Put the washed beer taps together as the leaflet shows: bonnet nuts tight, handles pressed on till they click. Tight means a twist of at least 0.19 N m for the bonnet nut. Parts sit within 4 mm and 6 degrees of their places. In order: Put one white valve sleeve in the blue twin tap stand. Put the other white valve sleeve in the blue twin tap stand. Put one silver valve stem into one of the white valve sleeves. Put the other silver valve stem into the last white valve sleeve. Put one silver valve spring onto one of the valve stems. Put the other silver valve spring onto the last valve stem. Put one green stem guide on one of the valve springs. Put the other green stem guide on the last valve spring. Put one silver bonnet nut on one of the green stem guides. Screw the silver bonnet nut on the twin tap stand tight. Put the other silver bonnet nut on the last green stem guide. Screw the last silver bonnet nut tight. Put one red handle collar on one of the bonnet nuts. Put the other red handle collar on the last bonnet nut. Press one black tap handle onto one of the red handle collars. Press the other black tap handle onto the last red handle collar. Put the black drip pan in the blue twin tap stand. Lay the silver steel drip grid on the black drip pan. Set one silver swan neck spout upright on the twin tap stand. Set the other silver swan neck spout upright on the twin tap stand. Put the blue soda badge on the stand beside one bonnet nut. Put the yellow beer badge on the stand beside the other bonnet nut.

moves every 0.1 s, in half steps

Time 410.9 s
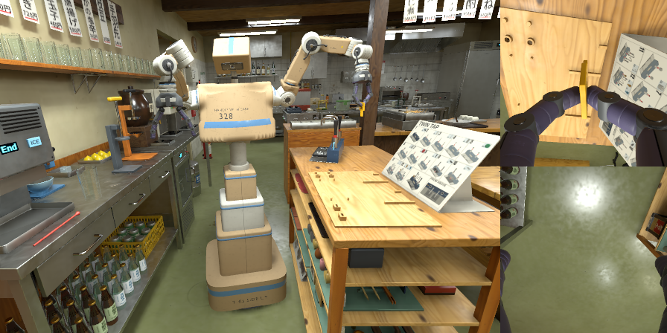C517 R429539486500600500598500519126t500426646i500574647e415473540 L632524571502598483599501515000t500508645i500493646e573451600

B463498570
R498500502 B465498565
B469499558
B473499550
B478499540
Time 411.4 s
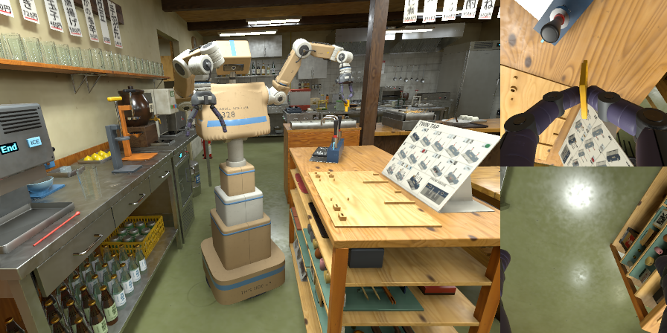C517 R456539496500600500591500542126t500426646i500574647e431474545 L633524627506598483593501538000t500508645i500493646e570451642

B485499529
B491500518
B496500508
hold
hold
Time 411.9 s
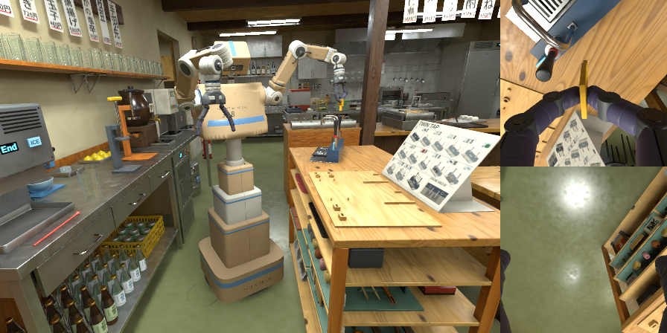C517 R463539499500600500588500547126t500426646i500574647e435474547 L632525641507598484590501543000t500508645i500493646e568452652

hold
hold
hold
hold
hold
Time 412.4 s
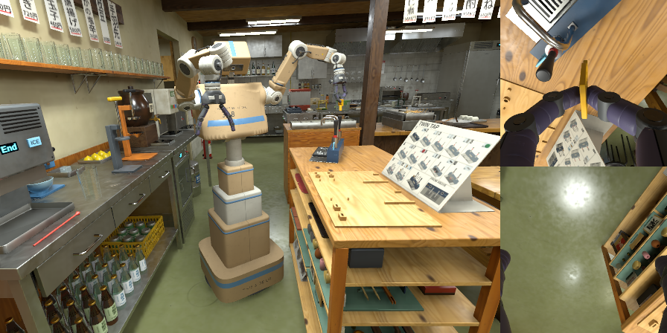C517 R463539499500600500588500547126t500426646i500574647e434473547 L632524641507598484590501543000t500508645i500493646e567451652

L508496522500510500500
L522496543500524500500
L532498555500544500500
L537498560500564500500
L537498560500572500500
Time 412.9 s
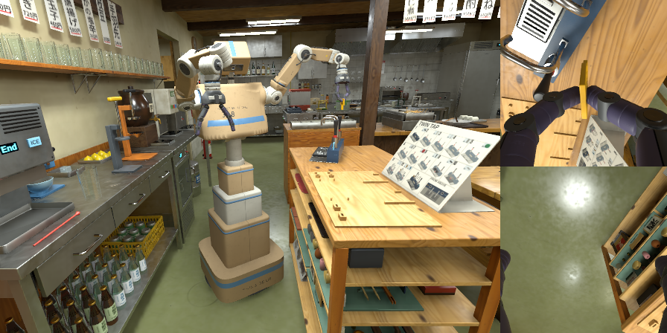C517 R463539499500600500588500547126t500426646i500574647e434473547 L638524652501598483599501512000t500508645i500493646e578456664

L533498560500572500500
L530498553500562500500
L527496548500548500500
L519496538502528500500
L511496527502514500500
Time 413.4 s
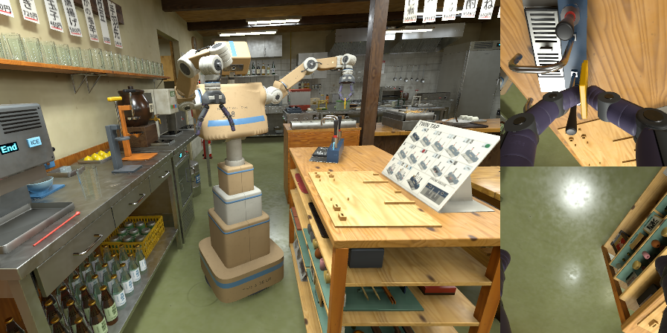C517 R463539499500600500588500547126t500426646i500574647e434474547 L647524666492598485593502462000t500508645i500493646e591473684

L504496513
hold
hold
hold
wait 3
L493496503
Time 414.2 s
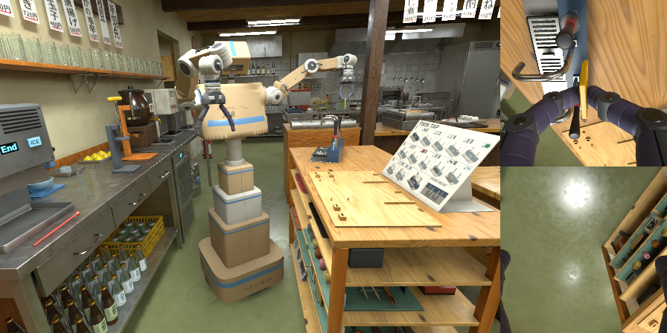C517 R463539499500600500588500547126t500426646i500574647e434473547 L648524668491599485592502460000t500508645i500493646e592474684

hold
L496496501
hold
B499501500
B492504502
B480510504
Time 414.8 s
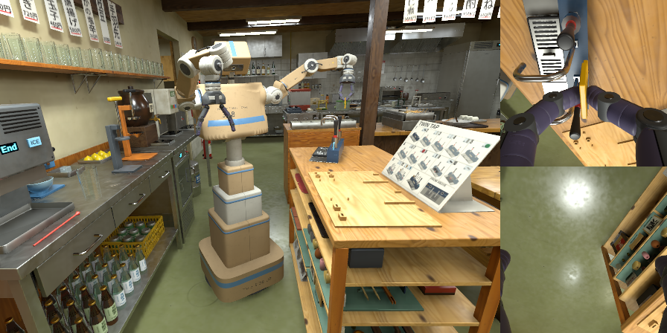C517 R463539500500600501588500547126t500426646i500574647e434473549 L648524669491599486592502460000t500508645i500493646e592474686

L494498509498500500500 B471515506
B470516506
B477512505
hold
L495494485
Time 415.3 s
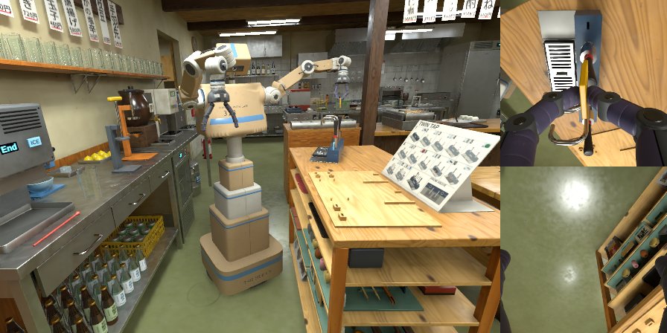C517 R465538516500600500587500549126t500426646i500574647e436474561 L647525688492598484592502462000t500508645i500493646e591474702

hold
hold
hold
hold
hold
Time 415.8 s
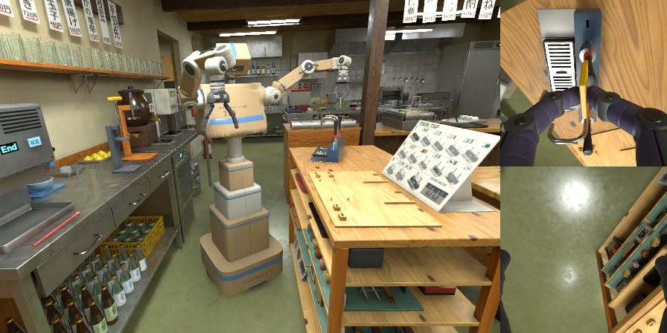C517 R465539515500600500587500549126t500426646i500574647e436473562 L647524687492598485592502462000t500508645i500493646e591474702

hold
R496500501 L496518497
L496542499
L498566500
L498582498e516514469
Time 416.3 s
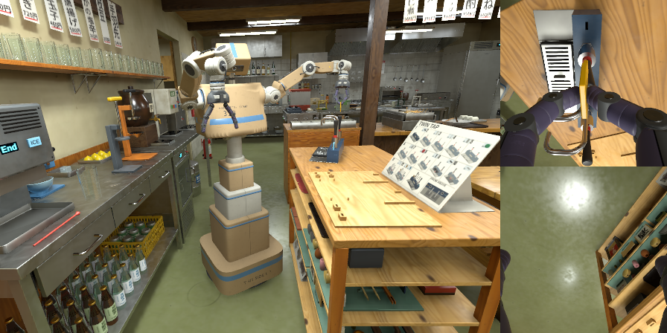C517 R465539515500600500587500549126t500426646i500574647e436473562 L647533686492599485592502462000t500508645i500493646e593476700

L496588497e513508454
L497588495500502498500e513506447
L496588497e516518448
L498584498
L498570500
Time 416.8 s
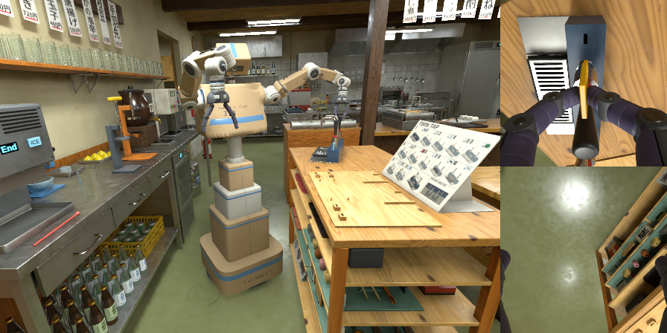C517 R465539514500600500587500549126t500426646i500574647e436473562 L648559685491599485592502461000t500508645i500493646e597480688

L498556500
L498536500
L496522499
L496510501
hold
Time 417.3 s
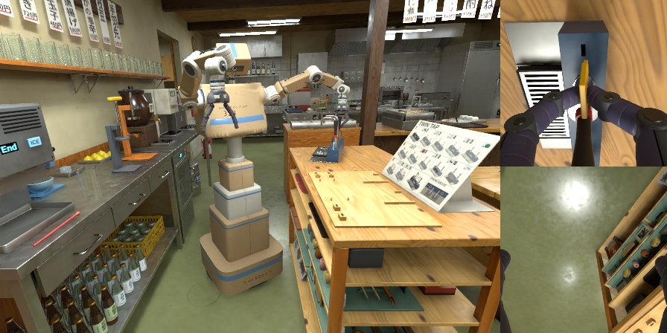C517 R465539515500600500587500549126t500426646i500574647e436473561 L648569685492599485592502461000t500508645i500493646e599485684

L496496501
hold
L496498501
L497510504500502502500
L498520508499504506500
L498522508499504506500
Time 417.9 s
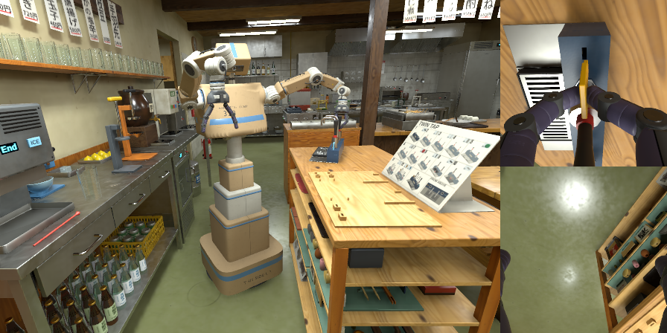C517 R465539515500600500587500549126t500426646i500574647e436473562 L648572685489598485591504459000t500508645i500493646e600488687

L498516508499502504500
L497506504
L496498501
hold
hold
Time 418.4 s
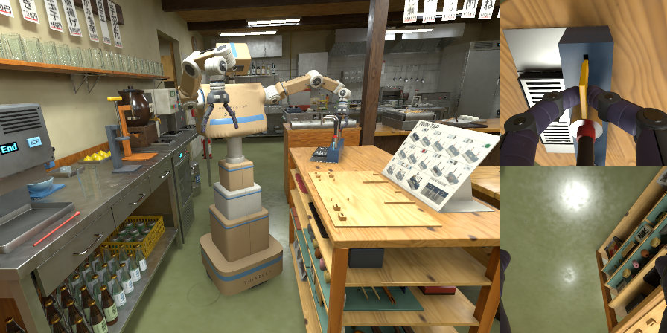C517 R465539515500600500587500549126t500426646i500574647e436473561 L648575686487598485591506459000t500508645i500493646e601491689

L496500501
L495504503
L496506501
L496508501
L496510501
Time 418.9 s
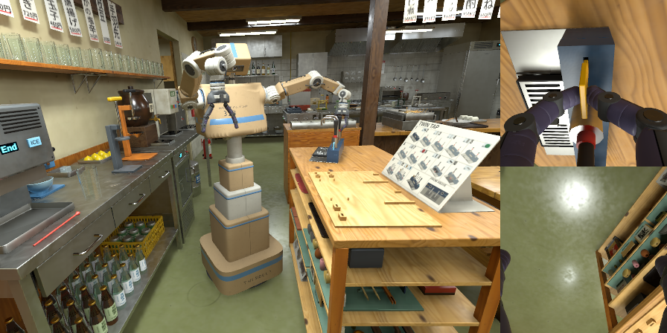C517 R465539515500600500587500549126t500426646i500574647e436473561 L648577686487598485591506459000t500508645i500493646e602492689

L496508501
hold
L496498501
hold
hold
L496504501
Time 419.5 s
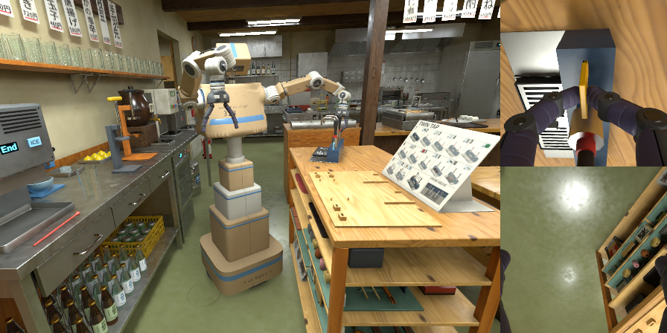C517 R465539515500600500587500549126t500426646i500574647e436473561 L648578686487598485591506459000t500508645i500493646e602493689

L496510501
L496514501
L496512499
L496510501
L496506501
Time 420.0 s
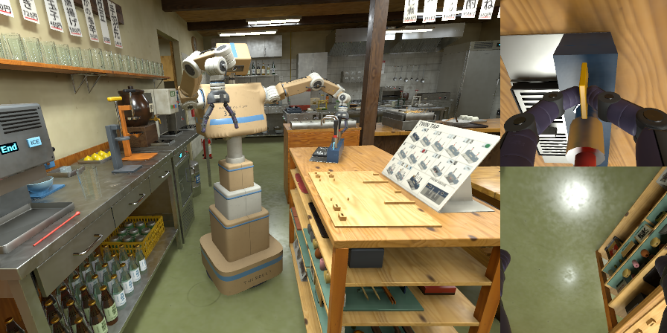C517 R465539515500600500587500549126t500426646i500574647e436473561 L648583686487598485591506459000t500508645i500493646e603496688

L496502501
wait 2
Lt500485493i500523488
Lt500495498i500508497
Lt500501500i500499500
Lt500503500i500497500
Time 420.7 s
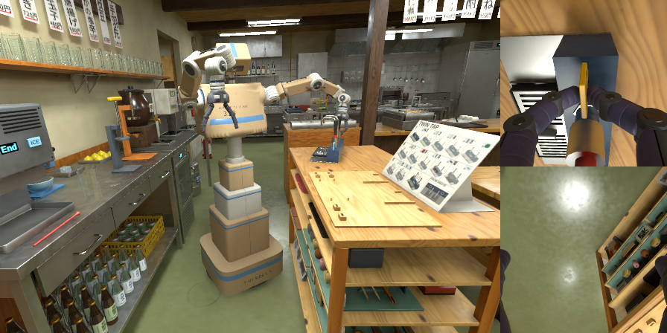C517 R465539515500600500587500549126t500426646i500574647e436473561 L648583686487598485591505459002t500510645i500491647e603496688

Lt500505500i500496500
Lt500509500i500491500
Lt500507500
Lt500503500i500495500
hold
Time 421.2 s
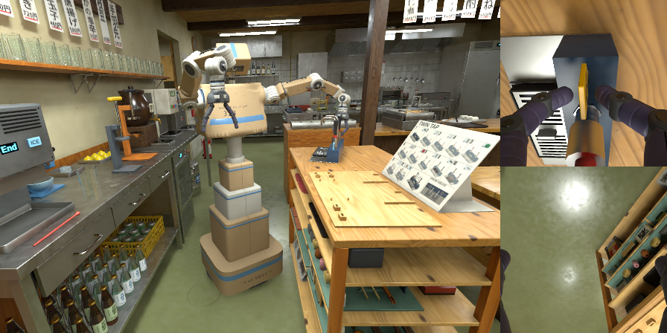C517 R465539515500600500587500549126t500426646i500574647e436473562 L648583687487598485591506459019t500518645i500483647e603496688

Lt500500501
hold
hold
hold
L496484499
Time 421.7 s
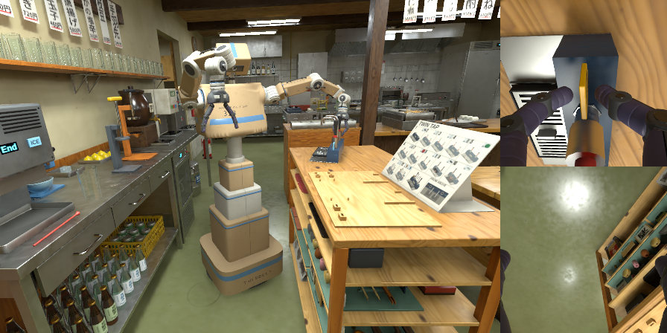C517 R465539515500600500587500549126t500426646i500574647e436473561 L648583686487598485591506459019t500518646i500483647e603496688

L496470501t500505500i500494500
L495458503t500517500i500482500
L495448503t500519500i500480500
L500442510
L504440519
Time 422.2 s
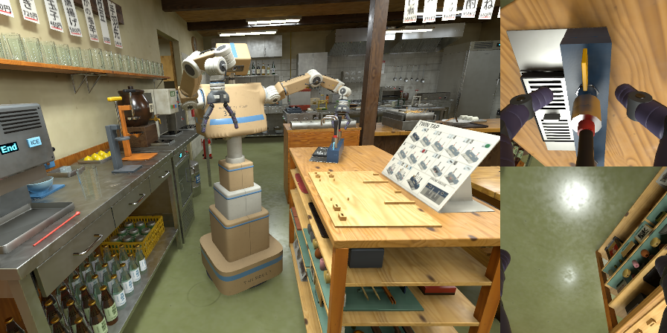C517 R465539515500600500587500549126t500426646i500574647e436473561 L649570688488598485591505459057t500537646i500464647e601490691

L505442527
L506442530
L508442532
L510444533
L512446533
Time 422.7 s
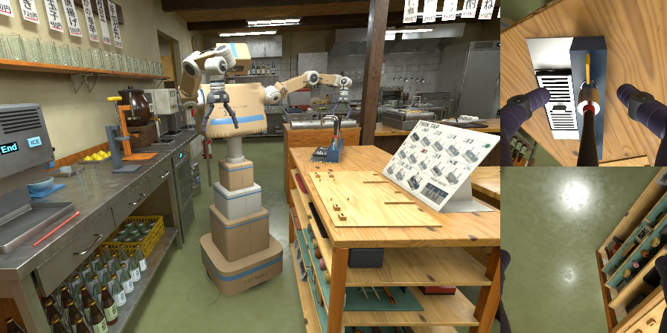C517 R465539515500600500587500549126t500426646i500574647e436473561 L653555696487598485591505459060t500538646i500462647e598489703

L511448535
L508454530
L506464524
L502470519
L501476515
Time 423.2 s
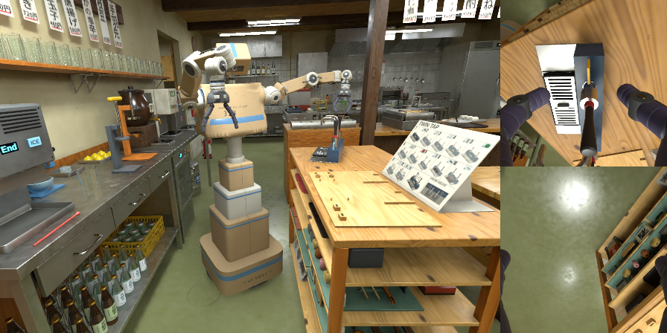C517 R465539515500600500587500549126t500426646i500574647e436473561 L656545703487598485591505459060t500538646i500462647e598493707

L500480512
L496486509
L495490505
hold
hold
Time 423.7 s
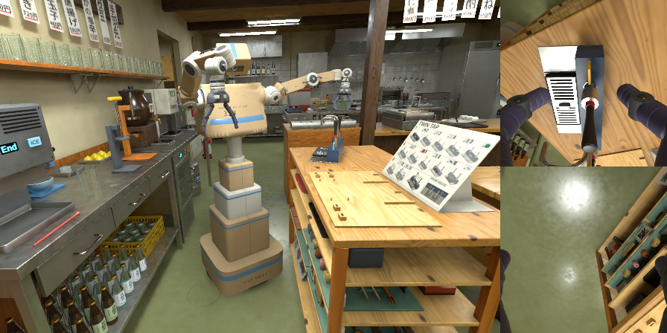C517 R465539515500600500587500549126t500426646i500574647e436473561 L656543705487598485591505459060t500538646i500462647e599494706

hold
hold
hold
hold
hold
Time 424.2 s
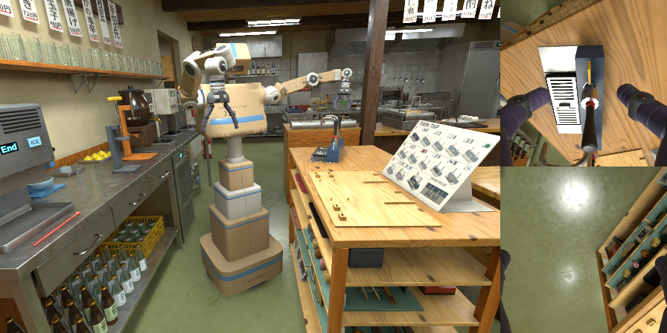C517 R465539515500600500587500549126t500426646i500574647e436473561 L656543705487598485591506459060t500538646i500462647e599494706

hold
hold
hold
hold
hold
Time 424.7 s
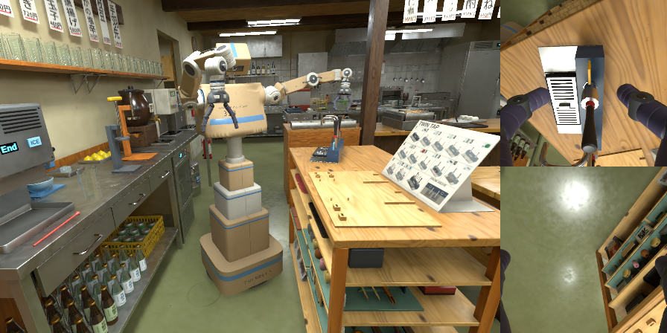C517 R465539515500600500587500549126t500426646i500574647e436473561 L656543705487598485591506459060t500538646i500462647e599494706

done
